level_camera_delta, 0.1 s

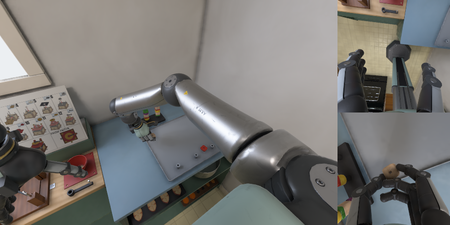R -108 659 523, 31 93 22, 19 17 -97, 0, tips 0 -26 146, 23 14 147, 0 -15 123, -23 -20 110. L -289 363 129, 0 100 0, 85 0 53, 126, tips 0 76 145, 23 -74 147, 0 -74 147, -23 -74 147. Base. Head -32 42. Camera 728, 0 67 74, 100 0 0

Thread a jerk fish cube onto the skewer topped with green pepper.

R494478517499482500501t500502500i500497499m500500500r500500500 L500500500500500500500 B500500500
